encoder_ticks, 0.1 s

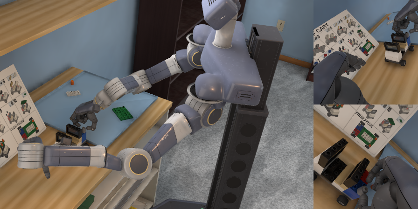R joints 0 54 -64 88 12 -103 77, 508 33 91, 1 3 -100, 96 -27 1, 13, tips 17 27 106, 17 67 108, 6 43 74, -10 41 65, -22 39 58. L joints 42 73 -38 33 90 -101 -67, 583 337 170, -11 -34 -94, -50 83 -24, 96, tips 15 12 123, 21 -106 124, 4 -106 125, -13 -107 122, -28 -104 102. Torso joints 488. Base. Camera 258 1388 1098, -1 -85 -53, -99 -5 11
2046,2667,1321,3045,2187,880,2929,13,17,27,106,17,67,108,6,43,74,-10,41,65,-22,39,58,2523,2883,1620,2423,3075,897,1283,96,15,12,123,21,-106,124,4,-106,125,-13,-107,122,-28,-104,102,488,0,0,2048

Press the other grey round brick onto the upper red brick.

2045,2690,1325,3050,2208,863,2929,13,17,27,106,17,67,108,7,43,74,-10,40,65,-22,39,58,2522,2882,1620,2423,3075,898,1282,96,15,12,123,21,-106,124,4,-106,125,-13,-107,122,-28,-104,102,489,0,0,2048
